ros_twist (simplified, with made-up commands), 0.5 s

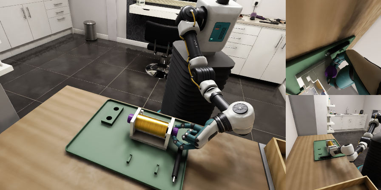R 579 -348 64, -56 -79 -25, 78 -40 -49, 29, tips 15 25 124, 23 69 125, 7 68 124, -10 43 56, -22 42 51. Base. Camera 952 -566 538, -78 16 -61, 14 99 7

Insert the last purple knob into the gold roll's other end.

twist: {linear: {x: -0.005, y: -0.005, z: 0.001}, angular: {x: -0.32, y: -0.63, z: 0.00}}
gripper: {position: 0.014}
thumb: {thumb_x: 0.000, thumb_y: 0.000, thumb_z: 0.000}
index: {index_x: 0.000, index_y: 0.000, index_z: 0.000}
middle: {middle_x: 0.000, middle_y: 0.000, middle_z: 0.000}
ring: {ring_x: 0.000, ring_y: 0.000, ring_z: 0.000}
little: {little_x: 0.000, little_y: 0.000, little_z: 0.000}
cmd_vel: {linear: {x: 0.000, y: 0.000}, angular: {z: 0.000}}
